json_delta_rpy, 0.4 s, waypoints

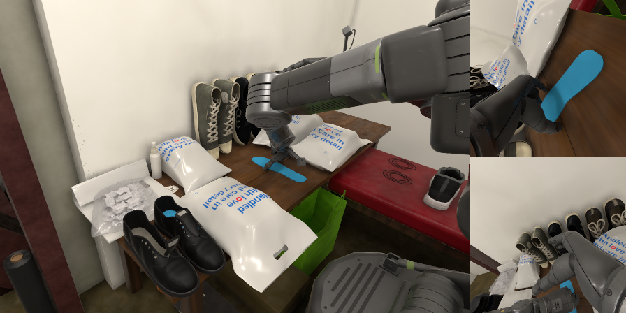R 569 -159 331, 27 85 -45, 95 -30 0, 96, tips 15 -12 123, 21 106 124, 4 106 125, -13 107 122, -28 104 102. L 571 -110 13, 47 0 -88, 0 100 0, 54, tips 15 1 124, 15 -93 125, 6 -43 74, -10 -40 66, -22 -39 60. Camera 55 689 558, 58 -65 -49, -73 -69 5

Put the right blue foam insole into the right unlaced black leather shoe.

{"right": {"position": {"x": 0.3, "y": 0.1, "z": -0.2}}, "left": {"position": {"x": 0.0, "y": 0.5, "z": -1.4}, "rotation": {"roll": 0.1, "pitch": 0.1, "yaw": 0.0}, "grip": 0.44, "thumb": {"thumb_x": 0.2, "thumb_y": -9.5, "thumb_z": -0.1}, "index": {"index_x": 0.6, "index_y": 7.3, "index_z": -0.2}, "middle": {"middle_x": 0.2, "middle_y": 0.3, "middle_z": 0.4}, "ring": {"ring_x": 0.0, "ring_y": 0.0, "ring_z": -0.2}, "little": {"little_x": 0.3, "little_y": 0.2, "little_z": 0.8}}}
